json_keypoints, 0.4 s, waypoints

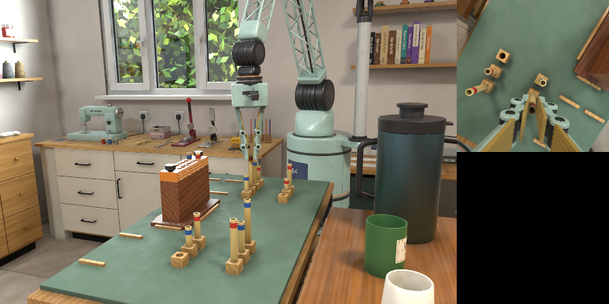R 536 186 165, 0 0 -100, 85 -53 0, 15. Base. Camera 1356 1271 453, -54 -81 -20, -83 56 -3
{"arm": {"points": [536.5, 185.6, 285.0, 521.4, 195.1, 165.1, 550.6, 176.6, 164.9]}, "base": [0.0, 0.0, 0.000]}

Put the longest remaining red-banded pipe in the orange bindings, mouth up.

{"arm": {"points": [554.2, 187.1, 384.7, 541.7, 194.9, 264.7, 565.7, 179.8, 264.6]}, "base": [-0.1, 0.2, 0.000]}
